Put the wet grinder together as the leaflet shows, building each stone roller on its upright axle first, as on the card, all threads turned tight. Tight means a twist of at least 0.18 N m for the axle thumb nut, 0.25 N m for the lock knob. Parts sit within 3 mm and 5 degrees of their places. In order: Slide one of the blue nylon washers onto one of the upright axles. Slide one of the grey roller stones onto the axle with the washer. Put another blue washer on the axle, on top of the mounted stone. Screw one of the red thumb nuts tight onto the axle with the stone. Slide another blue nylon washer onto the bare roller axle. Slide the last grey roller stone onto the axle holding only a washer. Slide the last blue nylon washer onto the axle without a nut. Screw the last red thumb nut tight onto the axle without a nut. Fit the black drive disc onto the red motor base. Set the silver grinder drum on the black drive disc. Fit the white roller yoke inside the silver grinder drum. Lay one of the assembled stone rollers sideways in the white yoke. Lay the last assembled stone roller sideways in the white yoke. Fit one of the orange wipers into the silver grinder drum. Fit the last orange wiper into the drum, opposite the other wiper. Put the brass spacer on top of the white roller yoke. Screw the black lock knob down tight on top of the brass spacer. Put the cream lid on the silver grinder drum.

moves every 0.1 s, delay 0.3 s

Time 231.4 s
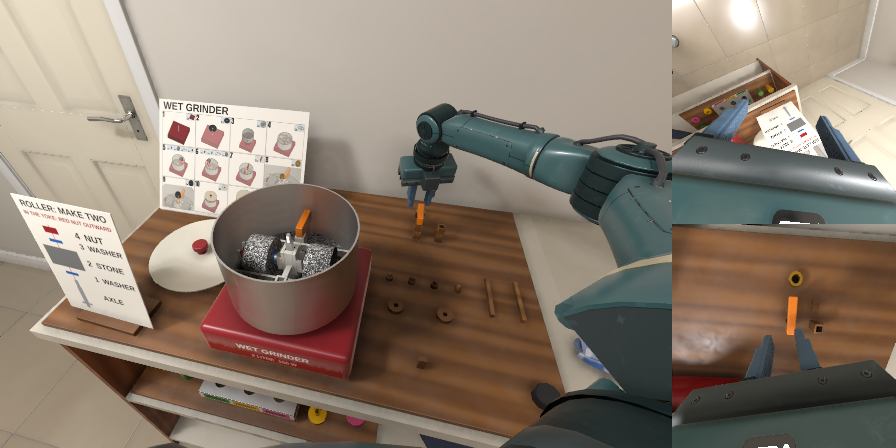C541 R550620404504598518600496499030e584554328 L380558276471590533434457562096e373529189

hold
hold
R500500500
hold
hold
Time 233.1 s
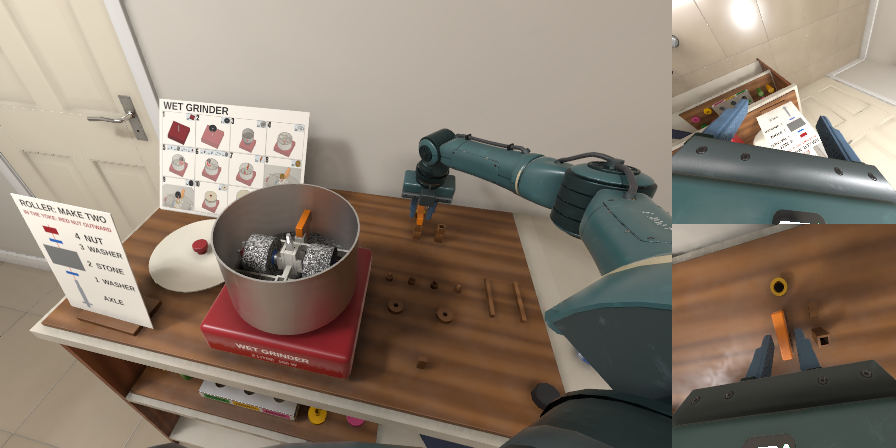C541 R553632407504598520598500478030e581560329 L380558276471590533434457562096e373529189

hold
hold
hold
hold
hold
hold
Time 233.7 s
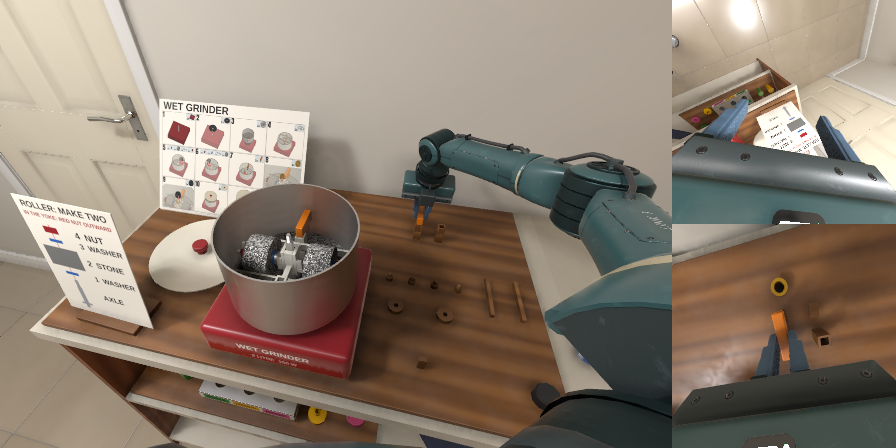C541 R553632407504598520598500478013e580560329 L380558276471590533434457562096e373529189

hold
R500499500
R500496500
R500489500
R500483500
R499477499499499500500
R497471498499495500500
R491463494498486500500
R483458488497477500500
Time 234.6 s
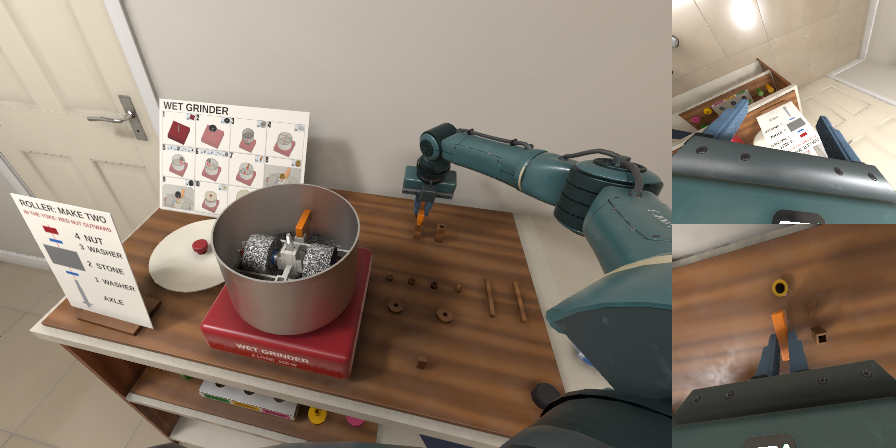C541 R553628407504598520598500478013e582559329 L380558276471590533434457562096e373529189

R475454482497469500500
R468452478497464500500e505483500
R463452473497461500500e502484501
R461455471497461501500e499485502
R460457469498461501500
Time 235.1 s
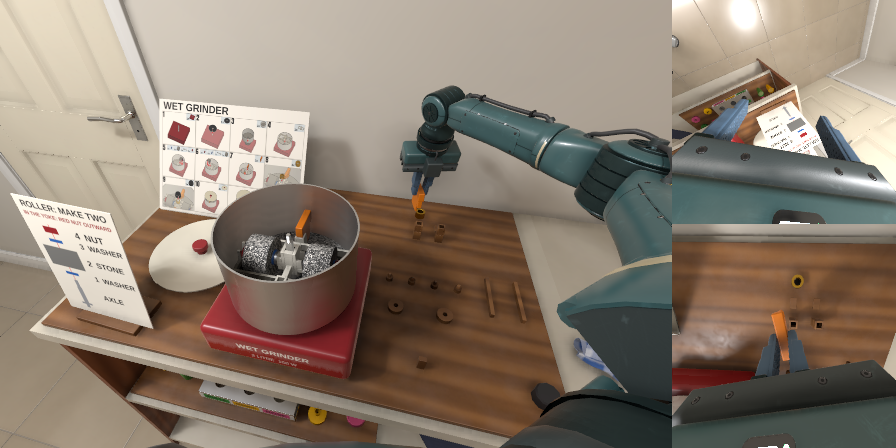C541 R547608402499598517600500509013e586552328 L380558276471590533434457562096e373529189

R460459468500460501500
R459461466501460501500
R459463464501459502500
R459468462502458501500
R458473459503456501500e485491508
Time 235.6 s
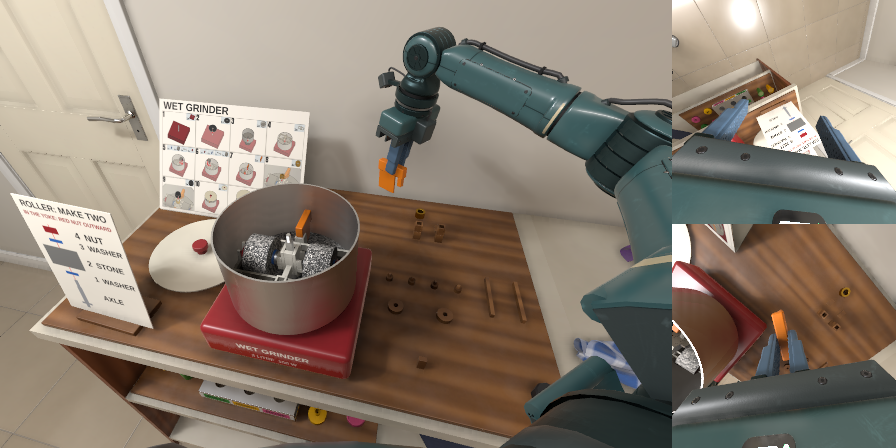C541 R527584387488599510569501572013e585545329 L380558276471590533434457562096e373529189

R457482457502455501500e481494509
R457491455502455500500e477498509
R457501454501454500500e474501510
R458507453501453500500
R460514452500453500500
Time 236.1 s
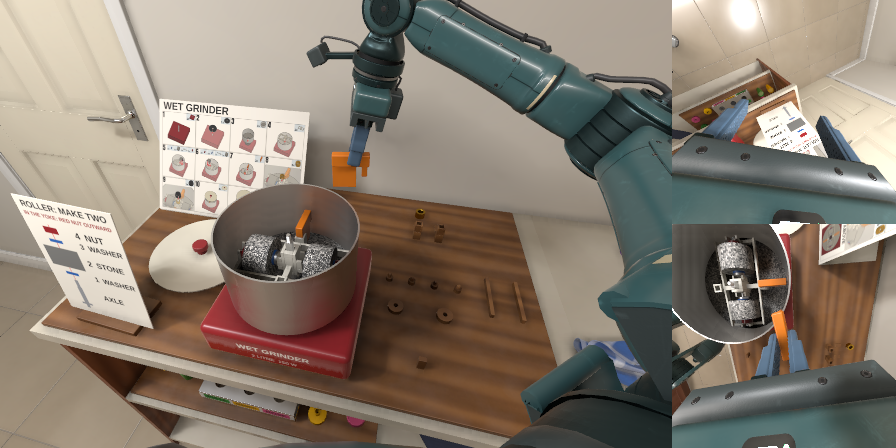C541 R505569366481598502498498600013e578541333 L380558276471590533434456562096e373529189

R464519454499454500500
R469526458497456499500
R475531465497461499500
R483534475497471499500e479514501
R491535486498482500500
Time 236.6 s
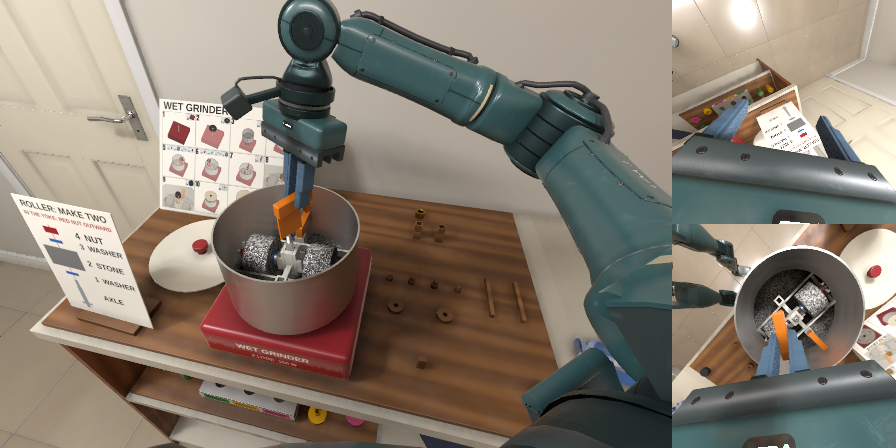C541 R483573341486598488423497564013e561543337 L380558276471590533434457562096e373529189

R497532495499491500500
R500527499
R500518500
R500509500500500500500
R500503500
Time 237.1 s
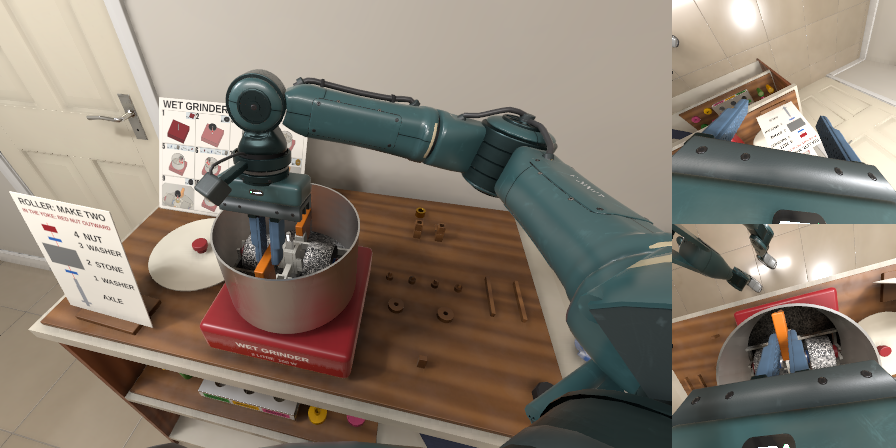C541 R475589330495598480403500523013e552550338 L380557276471590533434457562096e373529190

hold
hold
hold
hold
hold
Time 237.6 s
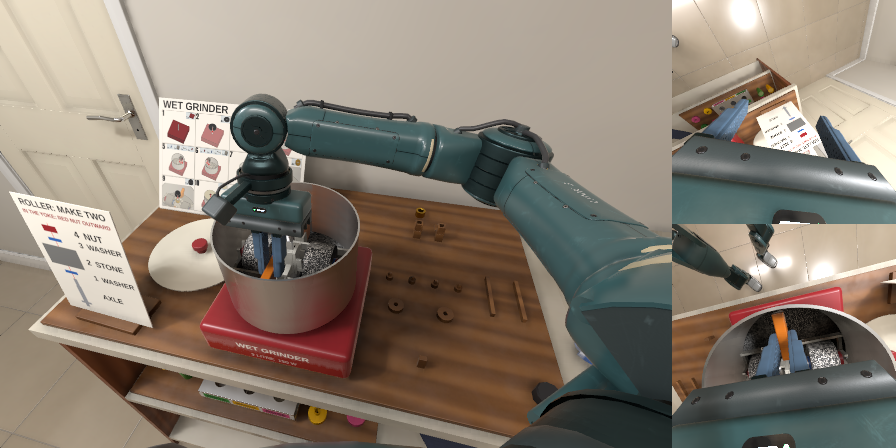C541 R475595330495598480403500522013e552553337 L380557276471590533434457562096e373529190

hold
R500501501
R500503501
R501507500
R501510500
R500512500
R500512500
R500511500
R500509500
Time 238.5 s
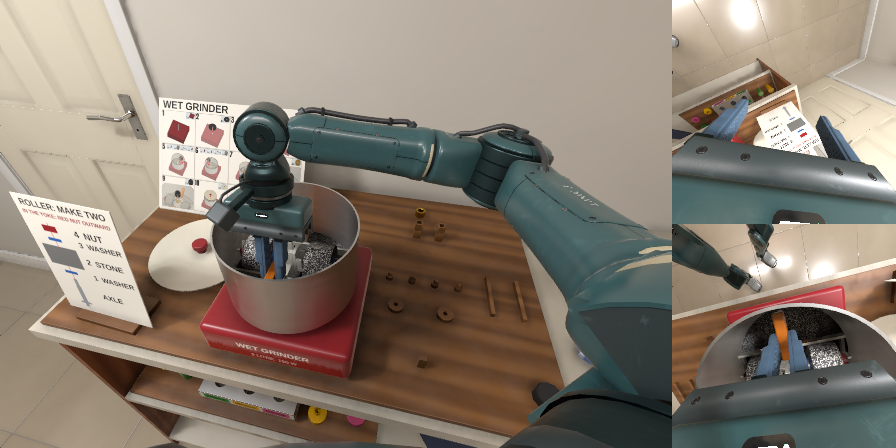C541 R476598330495598480403500522013e553554337 L380557276471590533434457562096e373529190

R500506500
R500503500
R500501500
hold
hold
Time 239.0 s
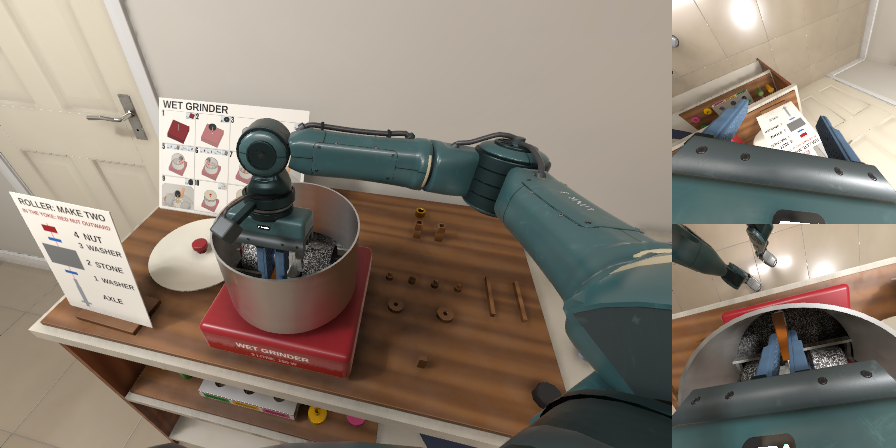C541 R476602330495598480403500522013e553557336 L380557276471590533434457562096e373529190

R500500500500500500513
hold
hold
hold
hold
R500498500
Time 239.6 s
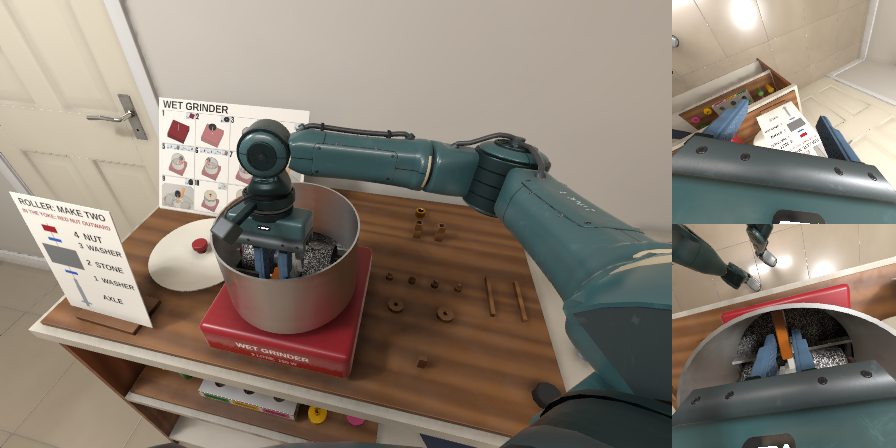C541 R476603330495598480403500522026e553557336 L380557276471590533434457562096e373529190

R500493501
R501486502501500501500
R505478507503500501500
R511471515506499500500
R519467526509500500500
R528469536510503500500e525477499
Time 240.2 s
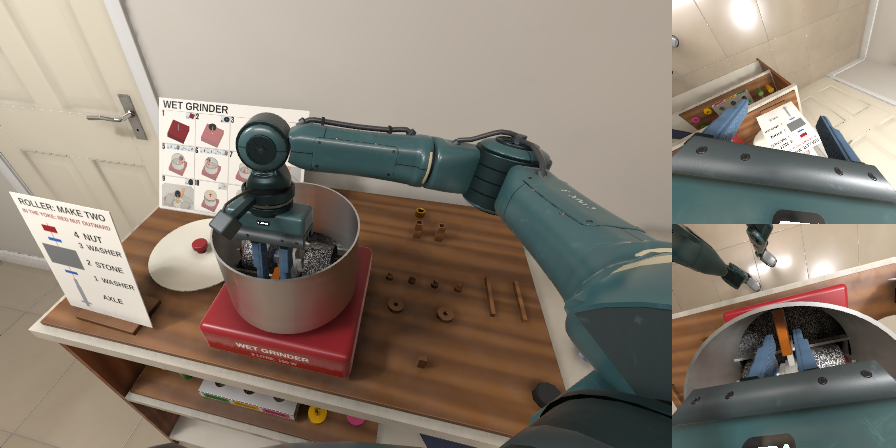C541 R476600330495598480403499522026e553556337 L380557276471590533434457562096e373529190

R535474545511506499500 Le500498500
R538480549511508499500
R541488550510510498500
R542494550509510498500
R543503548509510498500
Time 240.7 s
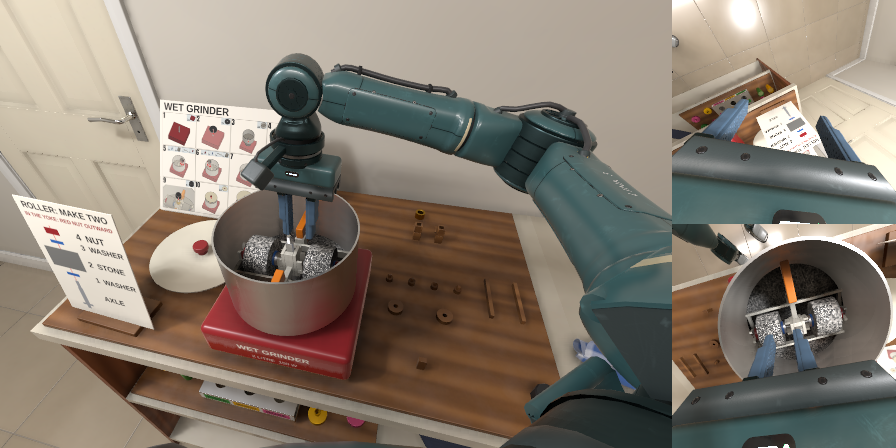C541 R487586346494600496403496526026e563547337 L380558276471590533434456562096e373529189

R542513547509510498500e523499492
R542522545508508497500
R540527543508507496500
R539533540507505496500
R538537538507504496500
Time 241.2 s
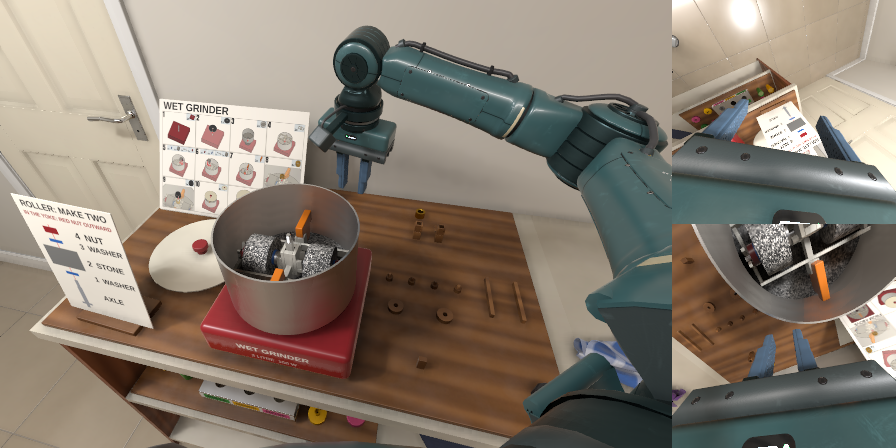C541 R509584371499599513409493542026e577545333 L380558276471590533434457562096e373529189

R538540537508503495500
R536541537509501495500
R535542536509500495516
R535543534509499494500
R535544534510498493500e496512500
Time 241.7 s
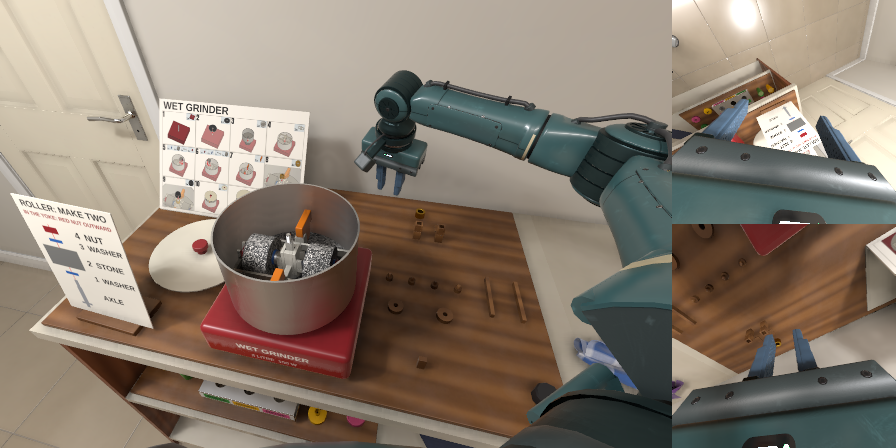C541 R530601393508596526413494549026e583550330 L380558276471590533434457562096e373529189

R533545534510497493500
R530543532510495493500
R524539528510494493500
R517529521508495494500
R508518512505496496500
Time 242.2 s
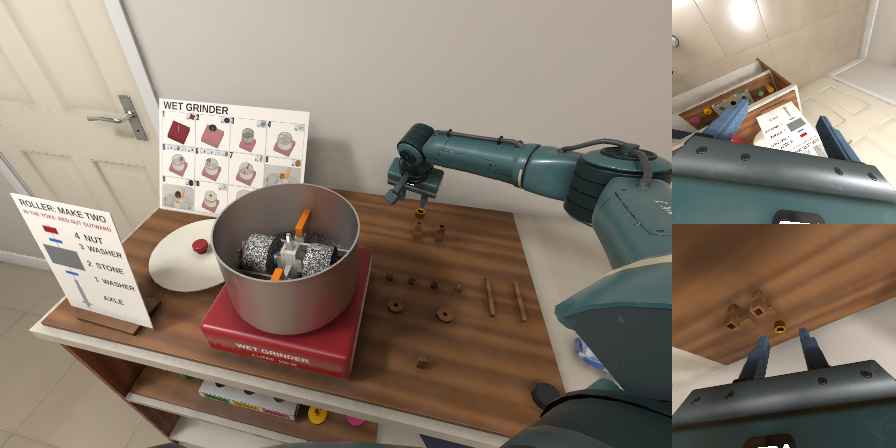C541 R549624411518589541412496546042e582556329 L380557276471590533434457562096e373529189

R502509506503498498500
hold
hold
hold
hold
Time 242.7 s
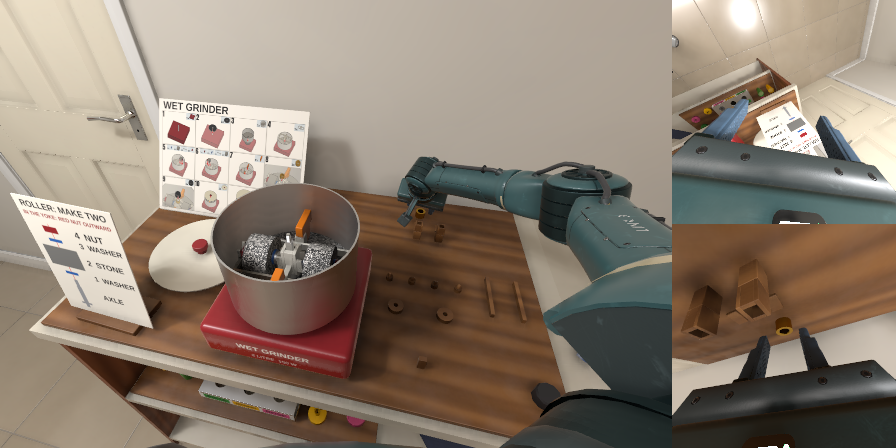C541 R558637421522582553408500539042e577563330 L380557276471590533434457562096e373529189

hold
R500502501
R501504502
R502508504
R502510506500499500500
R502511506
R502509506
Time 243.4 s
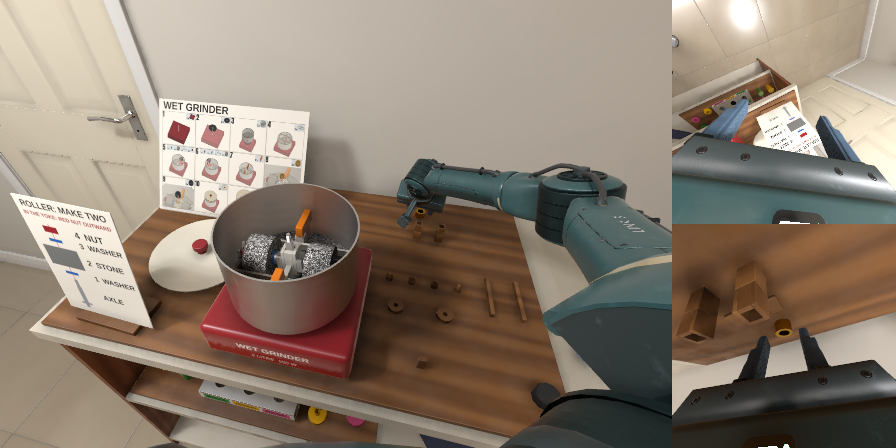C541 R558638421522582553408499540042e576564330 L380557276471590533434457562096e373529189

R502507504
R501504502
R501502501
hold
hold
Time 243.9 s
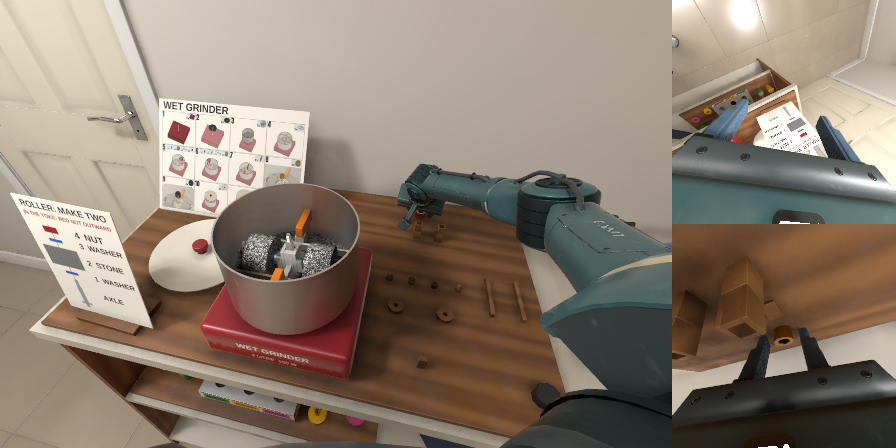C541 R559643424522582553408499539042e571567330 L380557276471590533434457562096e373529189

R500500500500500500460
R500500500500500500460
R500500500500500500460
hold
hold
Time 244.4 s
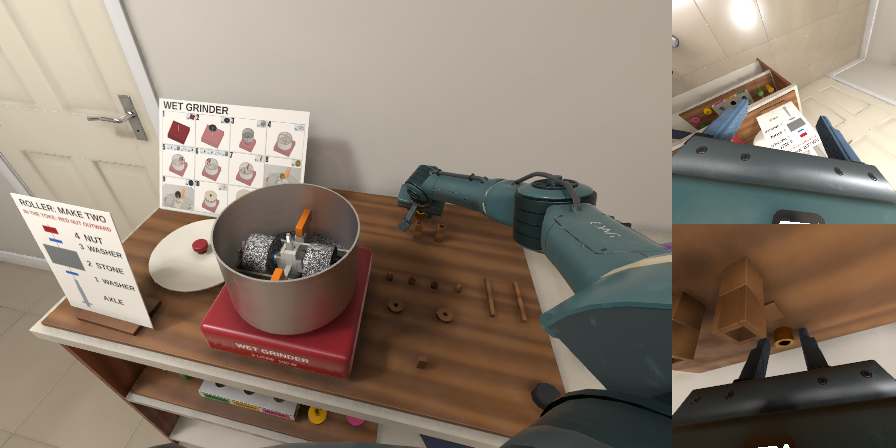C541 R559643424522582553408499539036e570567330 L380557276471590533434457562096e373529189

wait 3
R500498500
R499495500
R497486499500498500500
R493476496499496501500
R486464490498492502500
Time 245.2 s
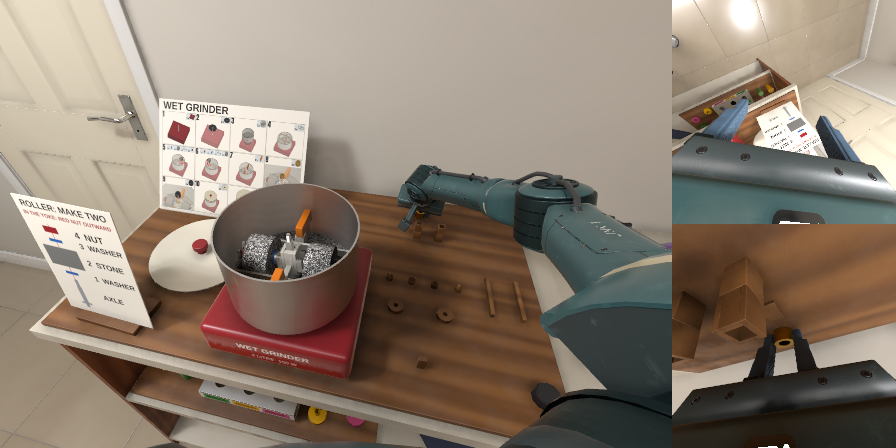C541 R559643424522582553408499539025e570567330 L380557276471590533434457562096e373529189

R477456485497488503500
R469454479497486503500
R464455476497484502500
R462457473497483502500e517480495
R461458471498483502500e514482495
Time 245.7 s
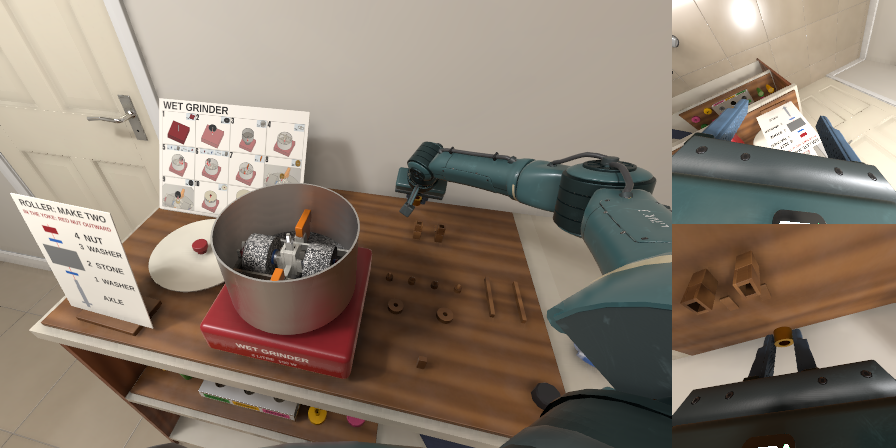C541 R551626420512584553403498526025e581560329 L380557276471590533434457562096e373529189

R461460468499483502500e511485496
R460461467499484501500e509487496
R460461466500483501500
R460462465501483502500
R461464463501483502500
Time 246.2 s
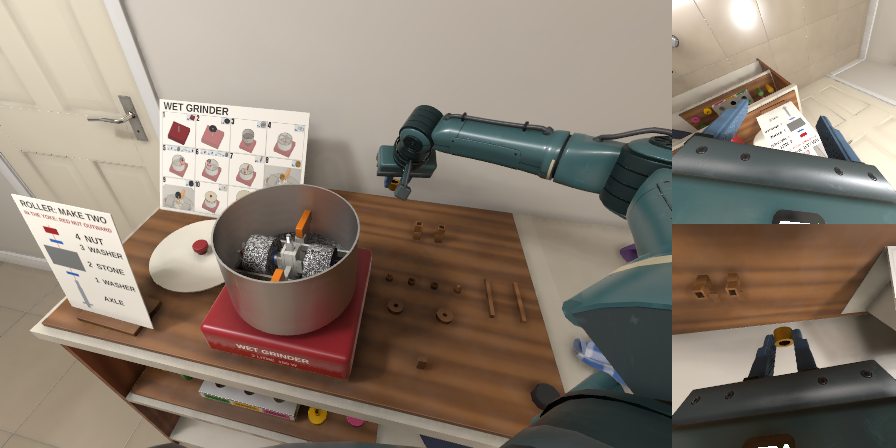C541 R532604404494585552400495496025e590551326 L380558276471590533434457562096e373529189

R461466462501482501500
R459470460502481501500
R459475457503480501500
R459482455503479500500
R458490453503477499500e487494508
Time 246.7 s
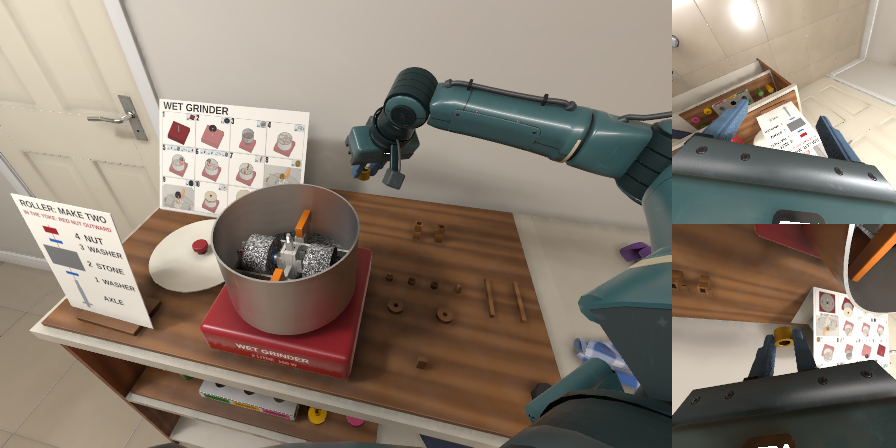C541 R511585385476584549406494465025e592545325 L380558276471590533434457562096e373529189

R458499452502476498500
R461506453502476498500
R466514458502478499500
R473518466501482500500
R483515479500488500500
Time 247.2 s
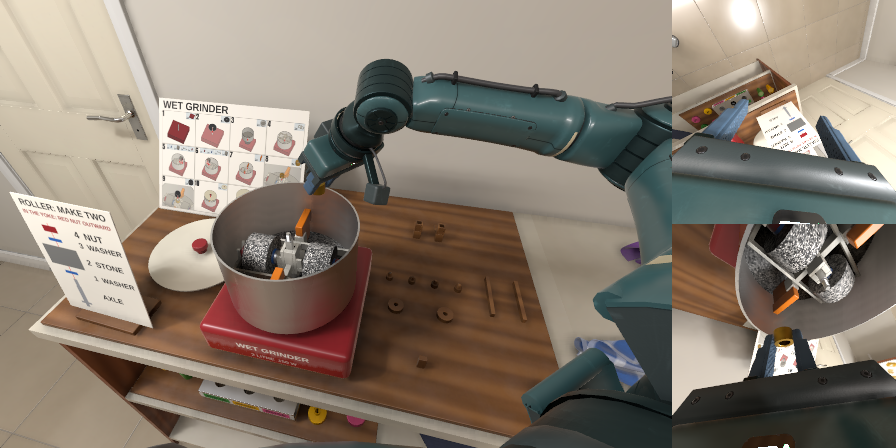C541 R489578361459582540428498431025e587543328 L380557276471590533434457562096e373529190

R492509490500494500500
hold
hold
hold
R500500500
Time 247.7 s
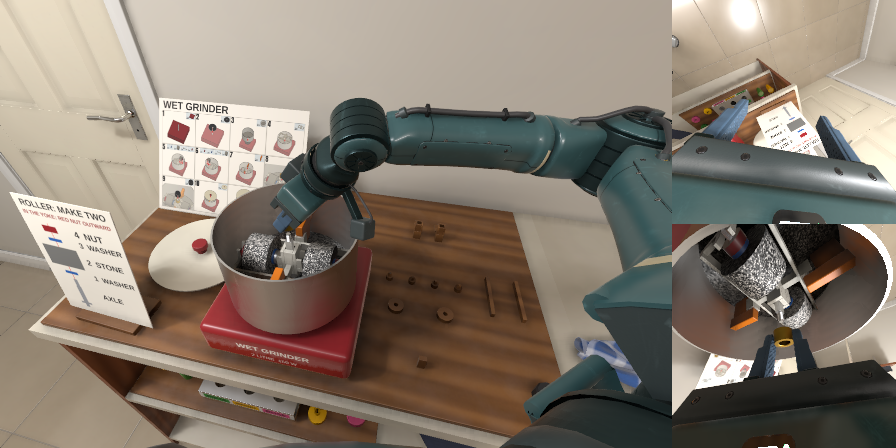C541 R479585348452582531446500416025e581546331 L380557276471590533434457562096e373529190

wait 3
R500502501
R500505501
R499509501
R499512501
R500513501
R501513500
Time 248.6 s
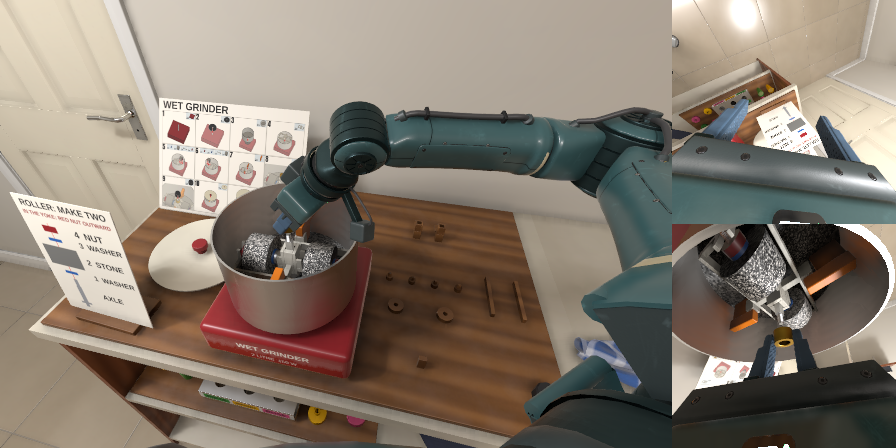C541 R479586348452582531446499416025e581546331 L380557276471590533434457562096e373529190

R500513500
R500514500
R500513500
R500511500
R500507500
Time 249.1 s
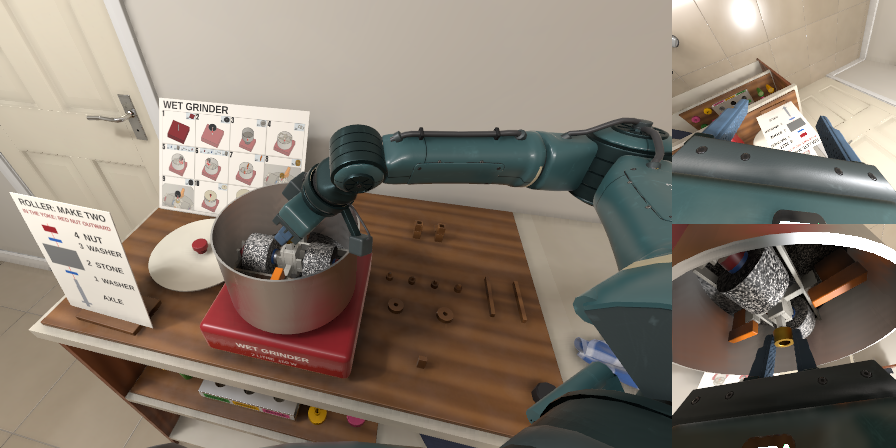C541 R479593349452582531446499416025e581549331 L380557276471590533434457562096e373529190

R500504500
hold
hold
R500501500500500500511
hold
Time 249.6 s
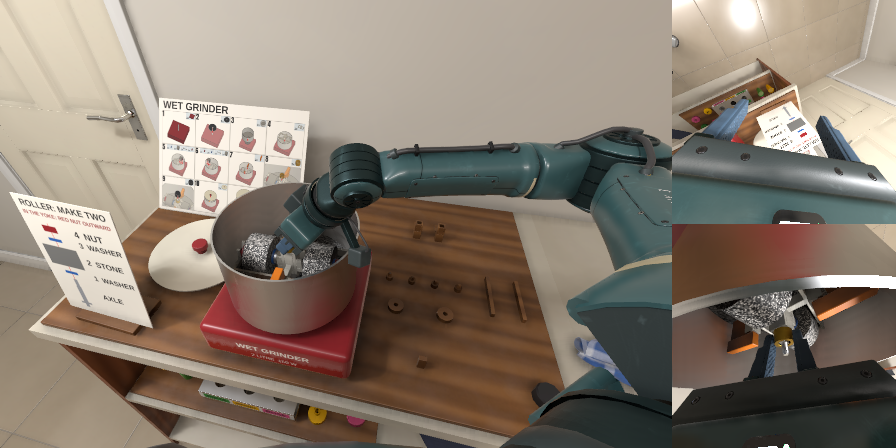C541 R479598349452582531446500416025e581551331 L380557276471590533434457562096e373529190

hold
hold
hold
R500498500
R501494500
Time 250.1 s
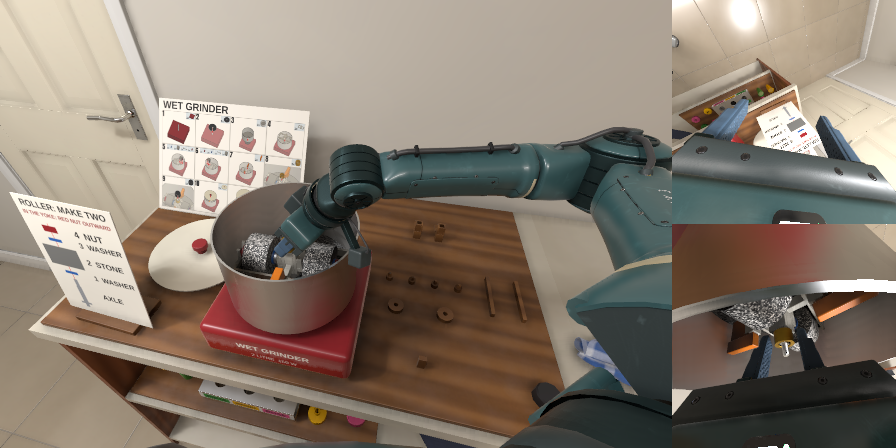C541 R479598349452582531445500416036e581551330 L380557276471590533434457562096e373529190

R502487500500501500500
R507480500499503499500
R514473500498506498500
R524468502497510497500
R535467503497513495500
R542468505497515494500
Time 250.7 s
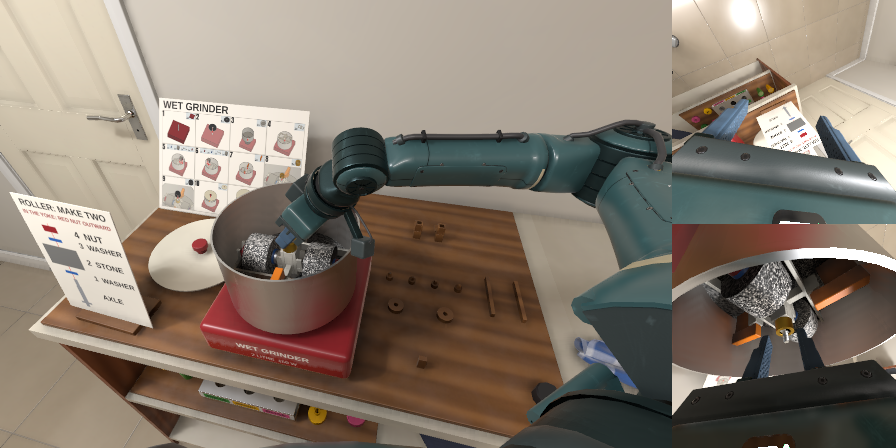C541 R481592349453583532443499418036e582549330 L380557276471590533434457562096e373529190

R546470506497516494500
R548472506497517495500
R550473506498518496500e524486482
R550473506498519496500
R549473506499520496500
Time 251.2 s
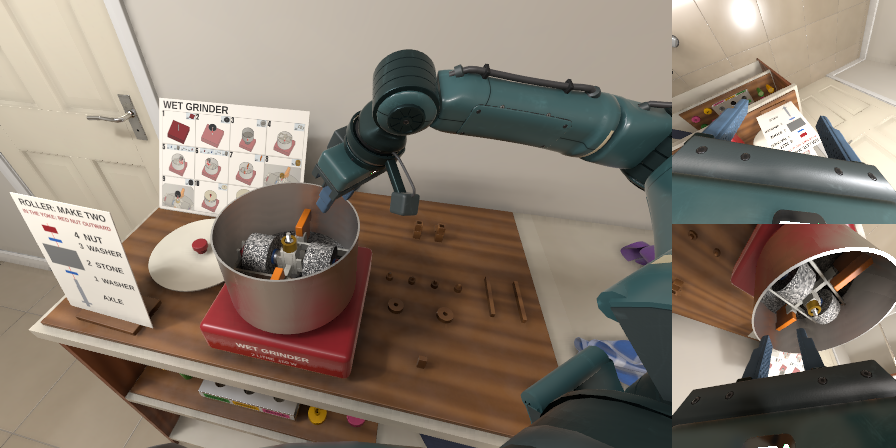C541 R501575351469588537424501435036e591541326 L380557276471590533434457562096e373529190

R545476505499519497500
R539479505499516498500
R529484504499512499500
R517490502500507499500
R507496501500503499500
